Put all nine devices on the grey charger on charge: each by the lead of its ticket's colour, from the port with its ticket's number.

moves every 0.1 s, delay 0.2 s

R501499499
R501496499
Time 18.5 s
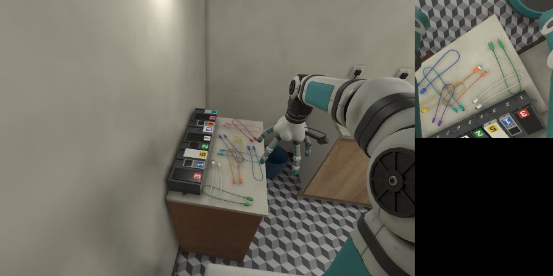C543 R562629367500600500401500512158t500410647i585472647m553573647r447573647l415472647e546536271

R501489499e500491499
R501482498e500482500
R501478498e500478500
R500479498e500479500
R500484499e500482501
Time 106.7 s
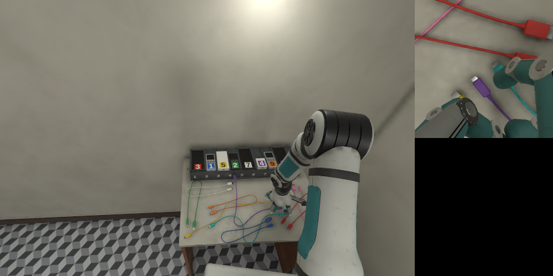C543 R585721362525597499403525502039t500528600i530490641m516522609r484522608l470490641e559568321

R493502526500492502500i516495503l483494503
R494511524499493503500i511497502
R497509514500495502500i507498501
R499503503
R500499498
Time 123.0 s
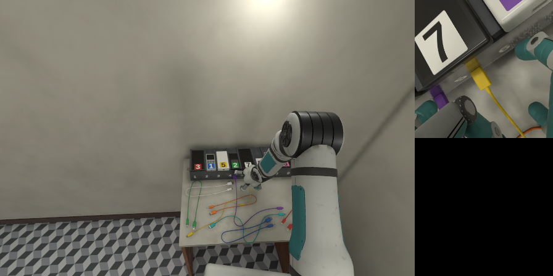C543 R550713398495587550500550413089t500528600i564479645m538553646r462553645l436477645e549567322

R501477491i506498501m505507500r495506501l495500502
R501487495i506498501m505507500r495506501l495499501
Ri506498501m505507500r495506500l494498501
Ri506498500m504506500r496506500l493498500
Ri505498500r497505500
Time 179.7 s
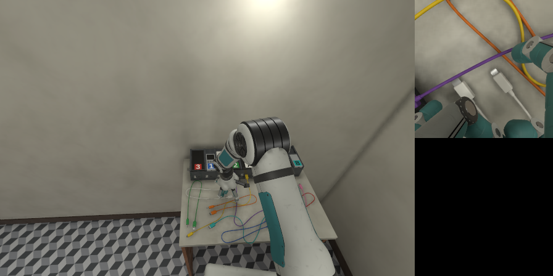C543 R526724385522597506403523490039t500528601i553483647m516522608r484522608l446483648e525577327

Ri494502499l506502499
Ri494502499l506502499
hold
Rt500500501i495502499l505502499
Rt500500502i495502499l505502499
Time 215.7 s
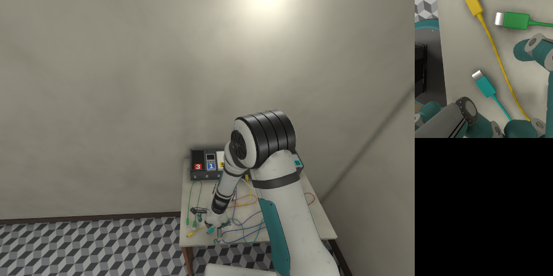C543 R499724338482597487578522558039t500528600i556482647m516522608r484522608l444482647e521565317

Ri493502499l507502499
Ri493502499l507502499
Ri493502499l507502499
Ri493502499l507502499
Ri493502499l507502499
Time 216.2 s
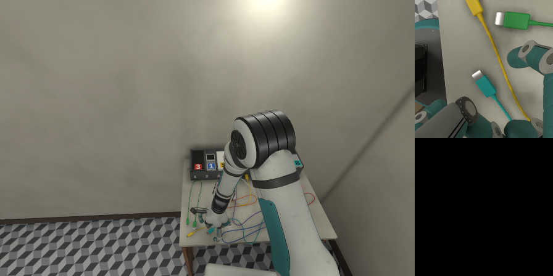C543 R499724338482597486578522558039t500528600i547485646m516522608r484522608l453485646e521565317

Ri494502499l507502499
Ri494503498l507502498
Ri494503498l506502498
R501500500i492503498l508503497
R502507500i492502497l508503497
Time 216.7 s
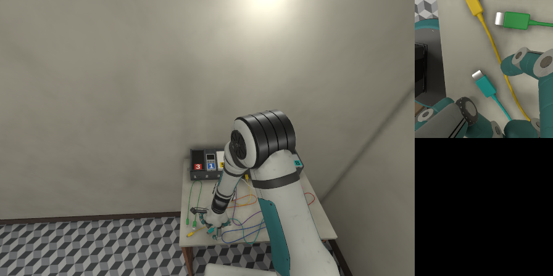C543 R499724338482597486578522558039t500528600i538487645m516522608r484522608l462488645e521565317

R503515500i492502497l508503497
R503514500i492502497l508502497
R503509501i492503497l508502497
R503507501i493503496l507502496
R502507500i493503496l507502496
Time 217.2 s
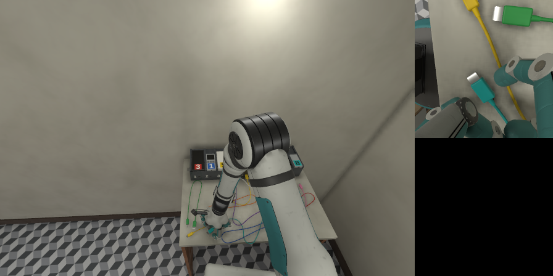C543 R500728338482597486578523558039t500528600i527491641m516522608r484522608l473491641e520569320

R501505499i493502496l507502496
R501502499i493502496l507502496
Ri493502496l507502496
Ri493503495l507502495
R501500499i494503495l506502495
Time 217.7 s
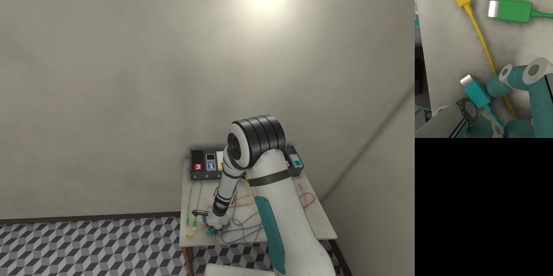C543 R500732339482597487578522558039t500528600i516494635m516522608r484522608l484495635e520572323

Ri494503495l506503495
hold
R501499499i494501496l506501495
R501496499
R501493499l506500496
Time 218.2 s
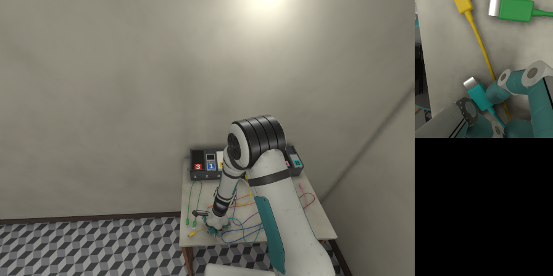C543 R500732339482597486578522558039t500528600i515497633m516522608r484522608l486497633e520572323

R501491499
R501487498
R501481499
R500480499
R500488499
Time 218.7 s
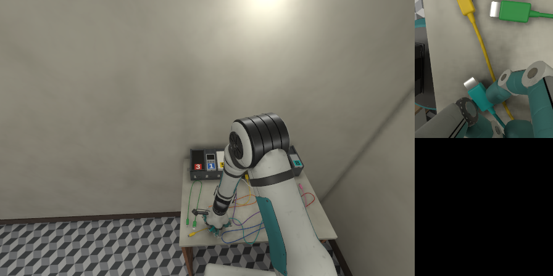C543 R500728338482597487578522558039t500528600i515497633m516522608r484522608l486497632e521569320

hold
hold
hold
Rm495493503r505493503
hold
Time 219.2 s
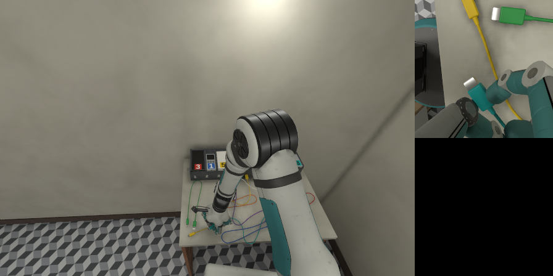C543 R500723339482597486578522558039t500528600i515497633m516522608r484522608l486497632e522565317

Rm503504508r497504508
Rm507509509r493509509
Rm507510509r493511510
Rm505507508r495507508
Rm503505507r497505507
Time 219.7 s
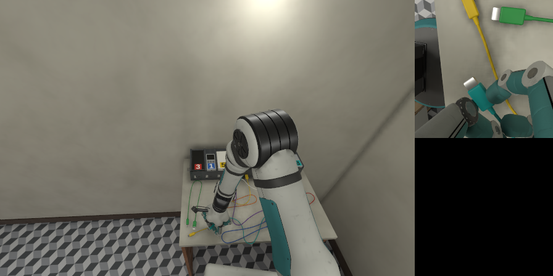C543 R500723339482597486578522558038t500528600i515497633m516522616r484521616l486497632e522565317

Rm503504506r497504506
Rm503504506r497504506
hold
hold
R501497499m501502503r498502503
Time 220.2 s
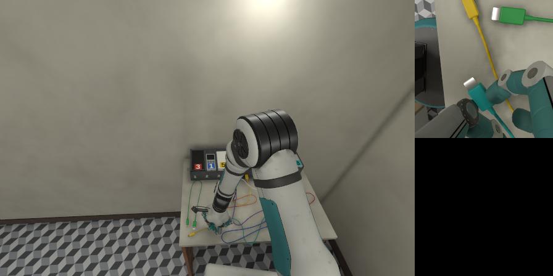C543 R500723339482597486578522558054t500528600i515497633m522531627r478531628l486497632e522565317

R501495499
Rm501502503r499502503
Rm501502503r499502503
Rt500500499m502502503r499502503
Rt500500498r498502503
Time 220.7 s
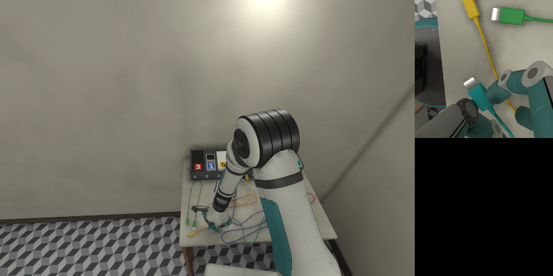C543 R500722339482597487578522558058t500528600i515497633m524534632r476534632l486497632e522564317

Rm498496502r502496502
Rm498496502r502496502
Rt500500501m497497502r503497502
Rt500500502m497497502r503497502
Rm497497502r503497502
Rm497496502r503496501
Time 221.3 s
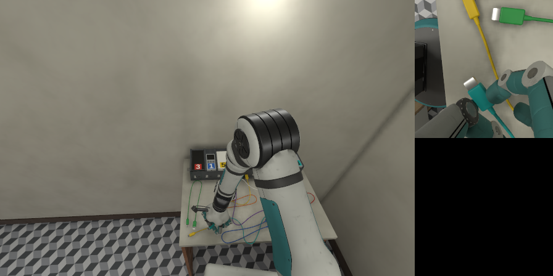C543 R500722339482597486578522558055t500528599i515497633m523532636r477532637l486497632e522564317

Rm497495501r504495500
Rm496495500r504494499
Rm496494499r504494499
hold
hold
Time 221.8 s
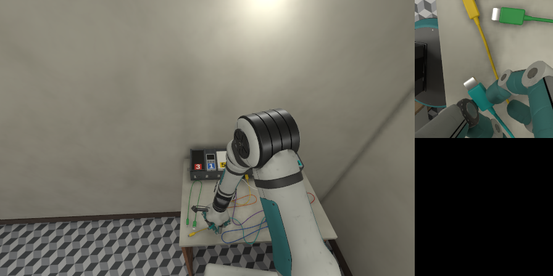C543 R500722339482597486578522558045t500528600i515497633m519526638r481526637l486497632e522564317

Rm497496501r503496501
Rm497496501
Rm496494497r504494498
Rm495493496r505493496
Rm495493495r505493496
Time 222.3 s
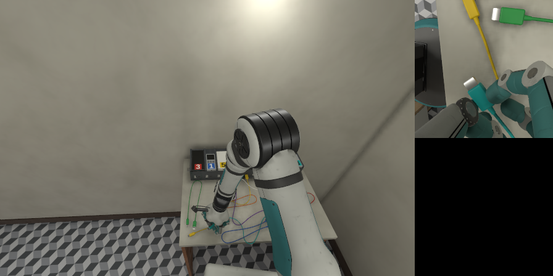C543 R500722339482597486578522558036t500528600i515497633m515520638r485521638l486497632e522564317

Rt500500499m496494497r505494497
Rt500500498m496494497r504494497
Rm496495497r504494496
hold
hold
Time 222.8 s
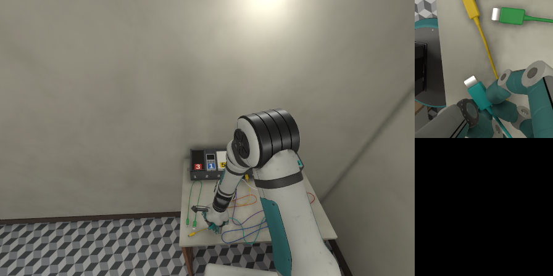C543 R500722339482597486578522558023t500528599i515497633m510512633r491512633l486497633e522564317

R509493502500504501500t500500502r506495496
R520485507501510501500
R533476513502519500500
R542470517503526500500r505496496
R548471520504531500500t500500499l506502496
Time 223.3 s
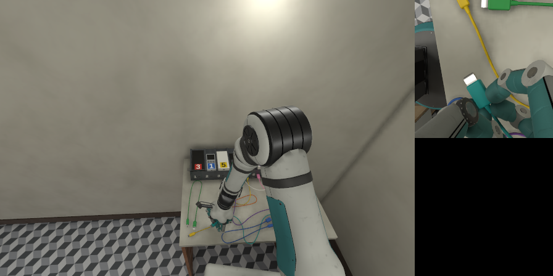C543 R508716342480597491586522545021t500528600i515496633m509511633r492510633l486496633e529559314

R550476520503533500500t500500498
R552487521501534501500
R554496522500536501500
R555503523499537501500
R555507522499536501500
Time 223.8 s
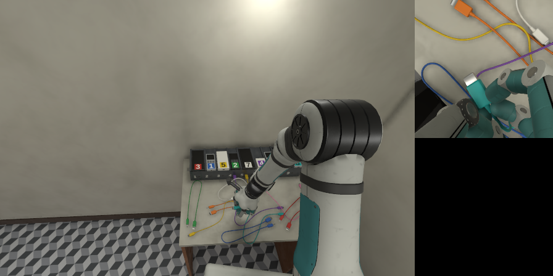C543 R533706353478597507597523493021t500528598i515496633m509511633r492510633l486496633e544552308

R555510521499535501500
R554511521499535501500
R554511521500534502500
R554512522501533502500
R553512523502531502500
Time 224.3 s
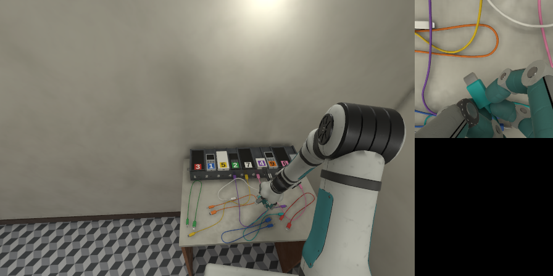C543 R563711366483597518569525432021t500528599i515496633m509511633r492510633l486496633e559558312

R552512524503529502500
R550513526503527501500
R546513531504524501500
R533512541506518501500
R518511547507512500500
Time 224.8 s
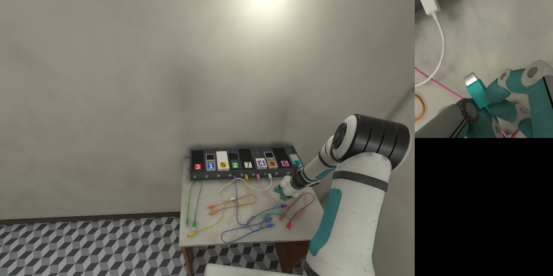C543 R594720382493595530517531407021t500528598i515496633m509511633r492510633l486496633e575571318

R506508541505507500500
R499504529504503499500
R498500515503501499500
hold
R499499500
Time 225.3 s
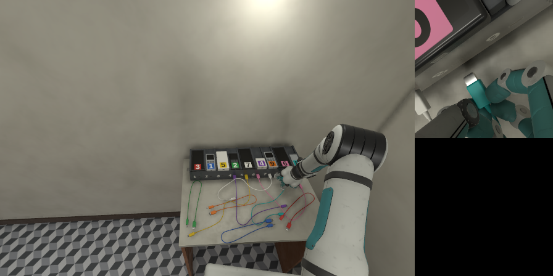C543 R599724400497592538505538408021t500528599i515496633m509511633r492510633l486496633e577581324

hold
hold
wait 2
R499498499
hold
hold
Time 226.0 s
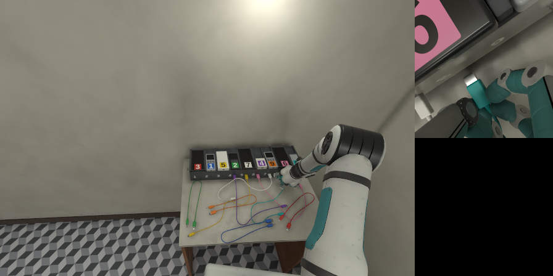C543 R599724401497592539505539408021t500528599i515496633m509511633r492510633l486496633e576581325

hold
R499500500503501499500t500500502
R500500501505502498500
R500499502503501498500
R500499504
R500500505
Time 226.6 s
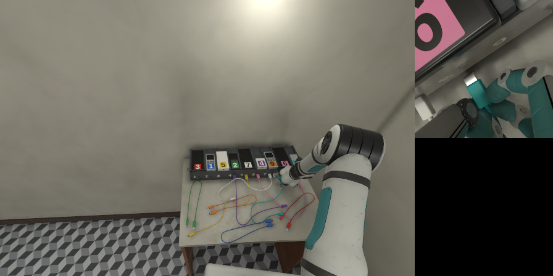C543 R599724402500591542504542410021t500528600i515496633m509511633r492510633l486496633e576581325

R500499504
R500498503502500500500
R500499503504500500500
R500499504504500500500
R500498505504500500500
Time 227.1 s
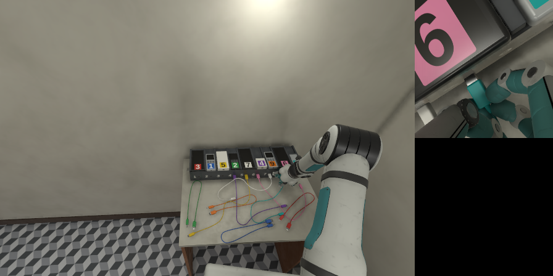C543 R598724404500590543505543410021t500528601i515496633m509511633r492510633l486496632e575582325

R500497506504500500500
R500497507504500500500
R500497508
R500497509
R500498508
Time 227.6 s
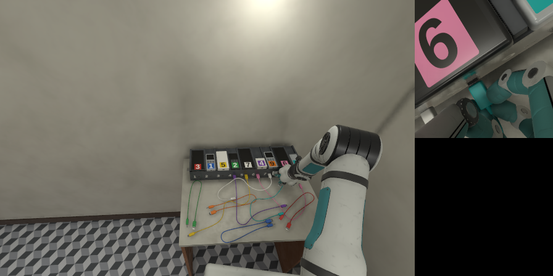C543 R598724406500587549505549413022t500528600i515497633m510512633r492512633l486498632e576583326

R500497508
Ri494499497l506499497
hold
hold
R500498503t500499500i496499498m498497499r503496498l504499498
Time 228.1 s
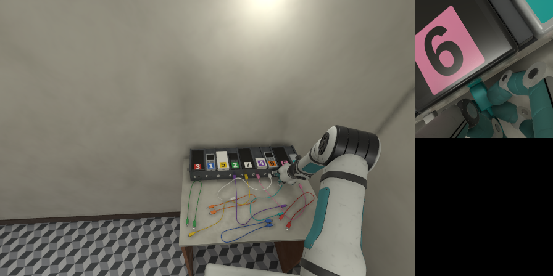C543 R598723408500587549505549413024t500528600i515498633m509513633r492513633l486498632e576583327

R501499499t500499499
R501499498t500500499
hold
Ri496501497m498499499l504501497
Rr502498499
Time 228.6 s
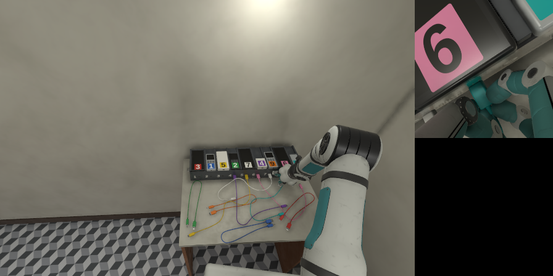C543 R599723406500587550505550413022t500528600i515497633m510512633r492512633l486497633e576583326

Ri502499500m501502500r499502500l498499500
Rt500499500
Ri502499500r499502500
Rt500499499i504499503m503504503r497504503l496499503
Rt500500499i504498503l496498503
Ri504498503m503504503r497504503l496498503
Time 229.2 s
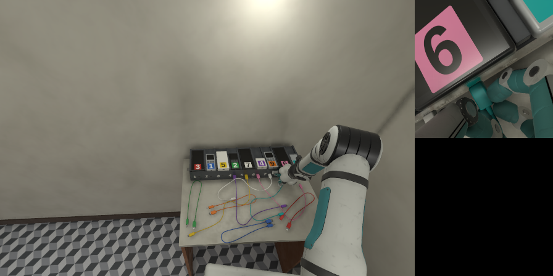C543 R599723407500587550505550413025t500527599i517496633m510514633r490514633l485496633e576583325

Rt500501500i504498503m503504503r497504503l496498503
Rt500501501i504498502m503504502r497504502l496498503
Rt500501502i504498502m503504502r497504502l496498502
Ri504498502m503504502r497504502l495498502
Rt500499500i505498502m503504502r497504502l495498502
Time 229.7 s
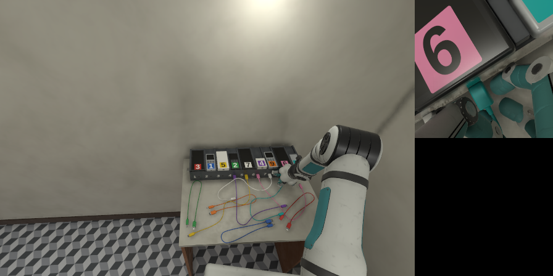C543 R599723407500587550505550413035t500528599i522493637m515520638r486520638l479494637e576583325

Rt500499500i505498502m503504502r497504502l495498502
Ri505498502m503504502r497504502l495498502
R500499498i520493506m512517505r487517506l480493506
R500495495t500501500i520493505m513518505r487517505l480493506
R500490491i521493504m513518504r487518504l479493504
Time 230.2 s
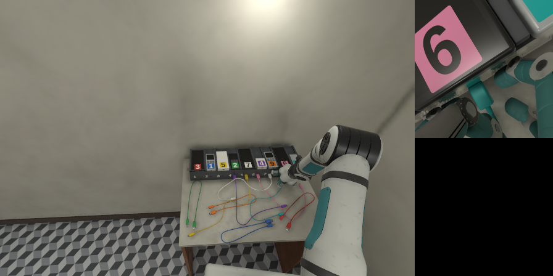C543 R599723406500587550505550413048t500527600i532490641m520528641r480528642l469490641e576583325

R500483487i521493502m513518501r487518501l478493502
R500477484i522493500m511515501r488516501l478493500
R500471483i517494500m509512501r490513501l482494500
R500468484i512496500m506509501r493509501l487496500
R501471487i507498501m505507501r494508501l492497501
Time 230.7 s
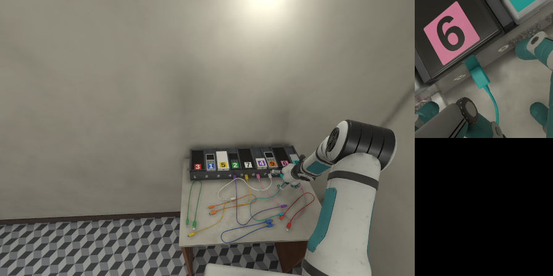C543 R599713400500586550505550414092t500529600i564479646m539554646r461554646l436479646e575573319

R501477491i506498501m505507500r495507500l493498501
R500487495i506498501m505507500r495507500l493498501
Ri506498501m505507500r495507499l493498500
Ri506498500m504506500l494498500
Ri505499500m502503500
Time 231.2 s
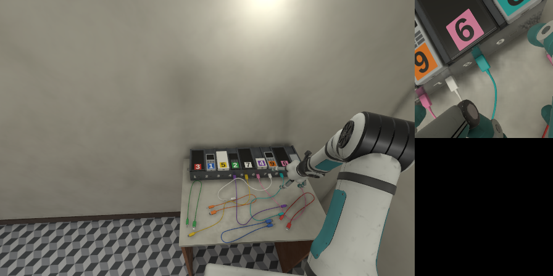C543 R599703396500587550505550414108t500529600i574476647m546563647r454564647l425476647e573565313

Rt500497515i486505499m490486499r510487499l515505499
Rt500481540i456514481m472462481r527462482l545515481
Rt500475542i450516464m469457464r531457465l551516464
hold
Rt500488510l513504478
Rt500495504i497501493
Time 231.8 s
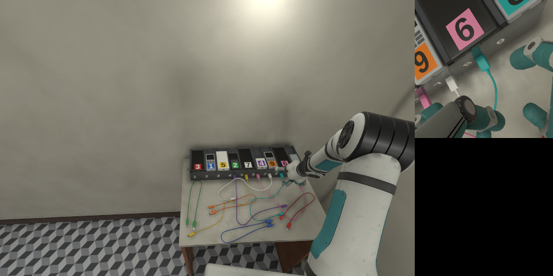C543 R599703396500587550505550413036t500510639i533489625m520528625r479528625l467489625e573565313

Rt500496503i498501495m499499495r501499495l501501495
Rt500497502
hold
Rt500503495i492503503l508503503
Rt500518482i492502503l508503503
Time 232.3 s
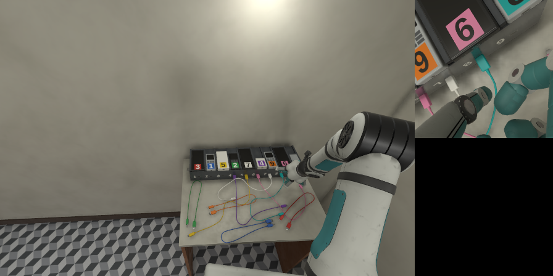C543 R599703396500587550505550413020t500500647i526492608m516522608r484522609l474492608e573565313

Rt500520480i502499507l498499507
Rt500518477i507497508l493497508
Rt500511479i509497509l492497509
Rt500507480i506498507l495498507
Rt500504481i504499507l496499507
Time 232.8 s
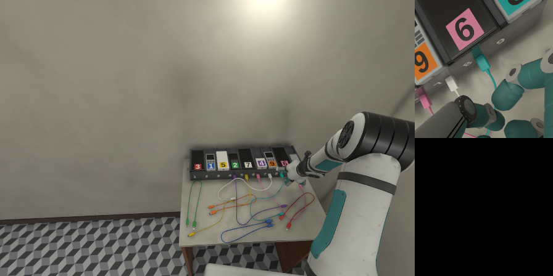C543 R599703396500587550505550413036t500524619i526491618m516522608r484522609l473491618e573565313

Ri503499506l496499506
Ri503499506l496499506
Ri504499506l496499506
Ri504499506l496499506
Ri504499506l496498506
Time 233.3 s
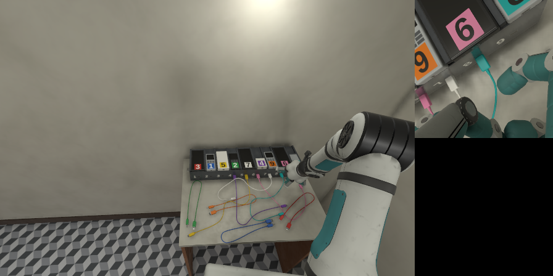C543 R599703396500587550505550413038t500528601i532489628m516522608r484522608l468490628e573565313

Ri505498505l495498505
R499498498i505498505l495498505
R495492496501498500500i505498505l495498505
R488487493501495501500i505498505l495499505
R473490486499490502500i505498505l495498505
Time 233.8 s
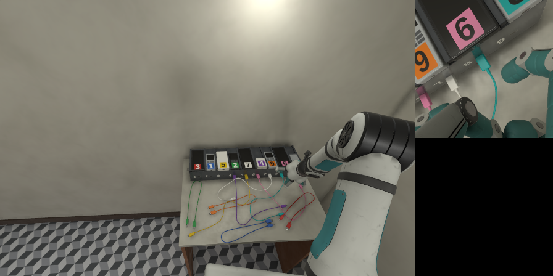C543 R598702395499586550506550414038t500528600i539487636m516522608r484522608l460487636e572564312

R459497478496486504500i506498504l494498504
R453501475495483505500i506498504l494498504
R452503475495480506500i507498504l493498504
R452503476495478506500i506498503l494498503
R452504476494477506500i507498503l493498503
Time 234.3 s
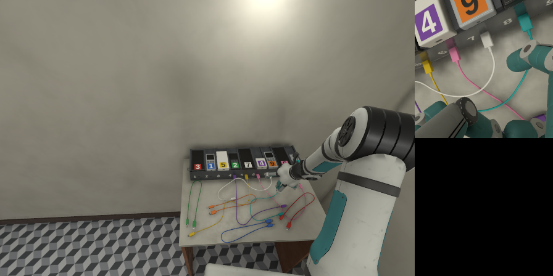C543 R576700385480588542526546415038t500528600i548484643m516522608r484522608l452484643e567558309

R452504475493475506500i506498503l494498502
R452504476493474506500
R452504476492472506500
R451504476492471505500
R452504477492471504500
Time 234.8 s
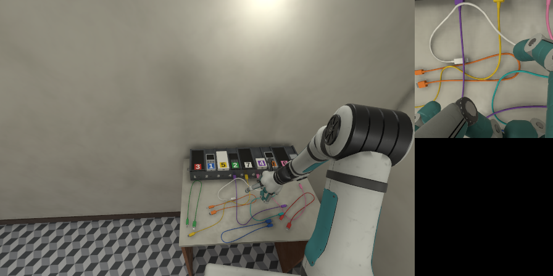C543 R549703372457589515559541430038t500528600i556481647m516522608r484522608l444482646e561559313

R451504477491470502500
R451505477491469501500
R451505477492469500500
R451506477493471499500
R453507478493473499500
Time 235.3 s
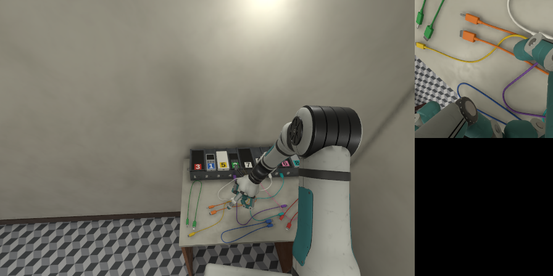C543 R522706358457587475588534468038t500528601i557481647m516522608r484522608l444482646e546564320

R468511484494480499500
R484514491496489499500
R495510496498496500500
hold
hold
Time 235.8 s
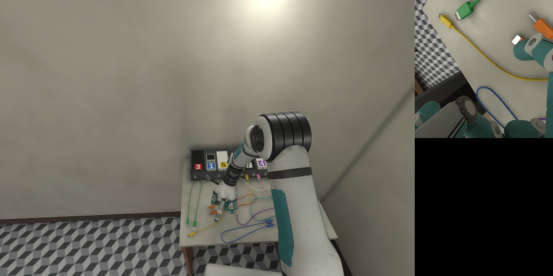C543 R507712351471584455595530494038t500528600i557481647m516522608r484522608l444482646e533572325

hold
hold
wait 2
R502499500
hold
hold
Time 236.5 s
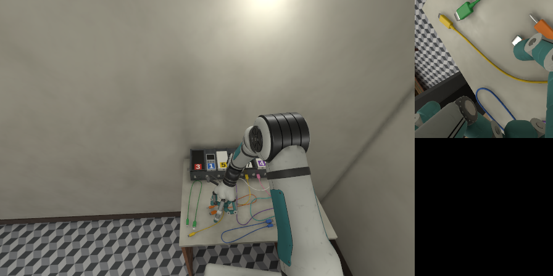C543 R507712351470584455595531494038t500528600i557481647m516522608r484522608l444482646e533572326

hold
R501510498
R501520498
R501523499
R500519499
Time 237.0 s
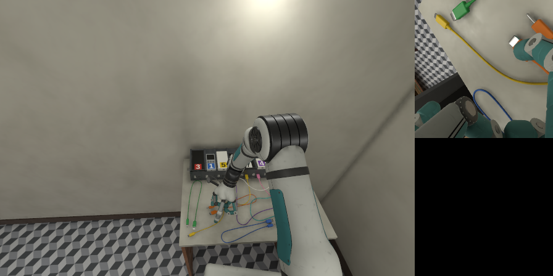C543 R507716351470584455595531494038t500528600i557481647m516522608r484522608l444482646e533575328

R500512499
R501506498
R503502494
R505500489
R506499487
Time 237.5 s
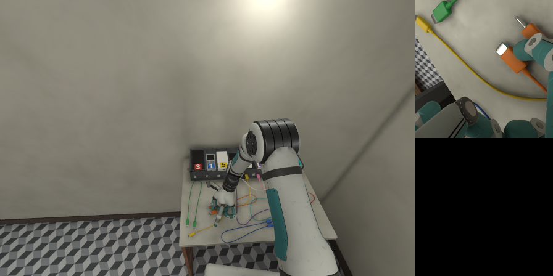C543 R507723350470584455595531494038t500528600i557481647m516522608r484522608l444482646e533580330

R505499488
R503497493
R501493499
R500485501
R500476500
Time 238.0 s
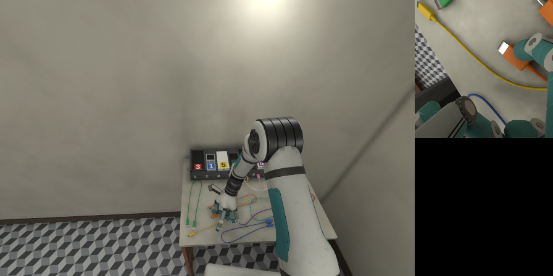C543 R509722346470584455595531494038t500528601i557481647m516522608r484522608l444482646e534577329

R500468499
R501467499
R501479499
R501493499
hold
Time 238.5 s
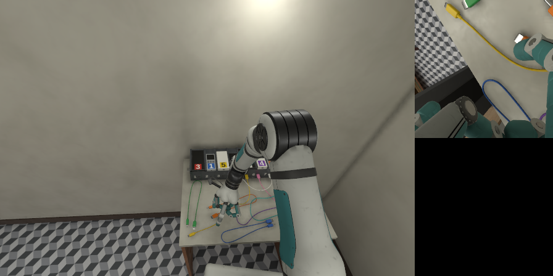C543 R509708347470585456595531494038t500528600i557481647m516522608r484522608l444482646e535567322

hold
R499501503507497501500
R497506508515493502500
R494519514524487501500
R492531518530483500500
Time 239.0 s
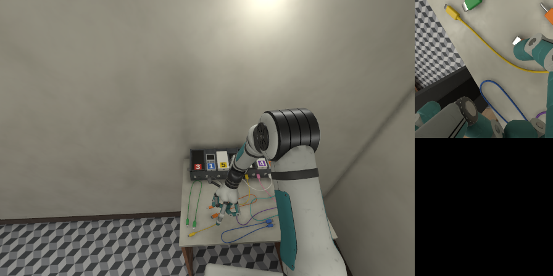C543 R508709348471587461595532499038t500528600i557481647m516522608r484522608l444482646e534567321

R494530514525484498500
R498523507516489497500
R500513502508494499500
R501504500503498500500
hold
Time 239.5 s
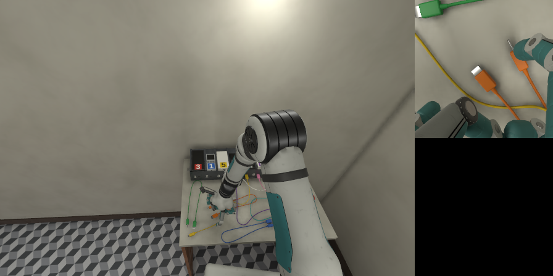C543 R506723355479597491591523534038t500528601i557481647m516522608r484522608l444482646e529568322

hold
hold
hold
Ri494502500l504502501
Ri497501501l503501501
Ri496502501l504501501
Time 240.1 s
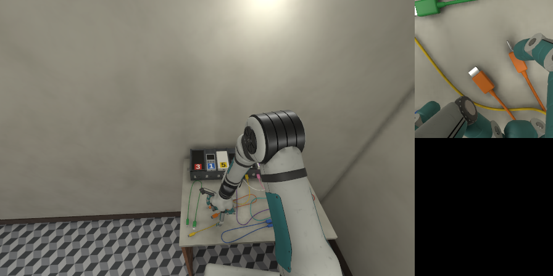C543 R506723356479597492591523535038t500528601i556482647m516522608r484522608l444482646e528568322

Ri493502499l507502499
Ri493502499l507502499
Ri493502499l507502499
Ri493502499l507502499
Ri493502499l507502499
